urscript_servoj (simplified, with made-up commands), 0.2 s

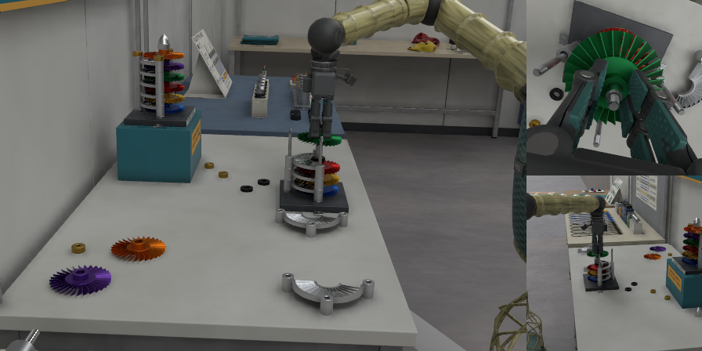R joints 131 60 54 122 -73 -82 51, 606 -296 188, 0 -1 -100, -5 100 -1, 26. Torso joints 566. Base. Camera 637 1351 579, 6 -95 -30, -100 -8 3
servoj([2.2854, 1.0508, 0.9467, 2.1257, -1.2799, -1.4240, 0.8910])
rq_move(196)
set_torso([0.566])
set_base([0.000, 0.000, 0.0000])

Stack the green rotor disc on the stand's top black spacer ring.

servoj([2.2419, 1.0566, 0.9358, 2.1414, -1.3258, -1.3862, 0.9057])
rq_move(255)
set_torso([0.565])
set_base([0.000, 0.000, -0.0001])
